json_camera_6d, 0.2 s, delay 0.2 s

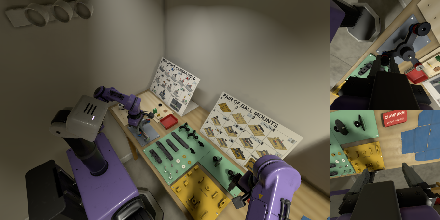R 272 306 513, 2 71 70, 61 55 -57, 94. L -155 116 887, 1 71 70, 32 -67 67, 25. Base. Camera 811, -2 -71 -70
{"right": {"position": [0.272, 0.306, 0.513], "rotation": [0.792, -0.439, 0.424, 0.610, 0.547, -0.573], "gripper": 0.094}, "left": {"position": [-0.155, 0.116, 0.887], "rotation": [-0.949, -0.212, 0.235, 0.316, -0.669, 0.672], "gripper": 0.025}, "base": [0.000, 0.000, 0.000]}

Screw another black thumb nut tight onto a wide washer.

{"right": {"position": [0.272, 0.306, 0.514], "rotation": [0.792, -0.439, 0.424, 0.610, 0.547, -0.573], "gripper": 0.094}, "left": {"position": [-0.154, 0.116, 0.887], "rotation": [-0.246, -0.675, 0.695, 0.969, -0.188, 0.160], "gripper": 0.021}, "base": [0.000, 0.000, 0.000]}
